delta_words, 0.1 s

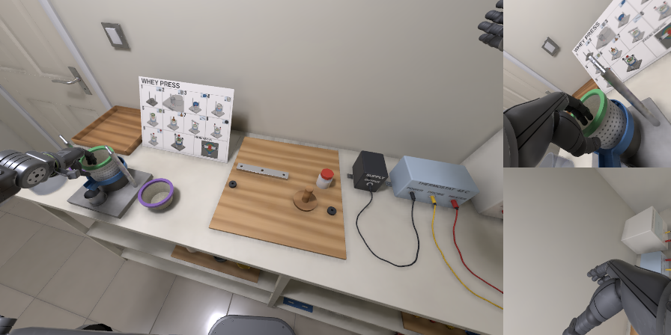R 335 50 370, -24 0 97, 92 33 23, 81, tips 13 -10 103, 18 89 104, 3 90 105, -11 90 102, -24 88 86. L -519 477 415, -10 97 22, 8 23 -97, 28, tips 13 -19 105, 20 -60 105, 5 -60 105, -8 -34 53, -18 -33 48. Base. Camera 1495, 0 75 66, 100 0 0

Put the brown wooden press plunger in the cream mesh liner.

R right 0 tipaway 0 L up 5 near 1 open 7t500506500i500495500m500494500r500500502l500500501 B500500500
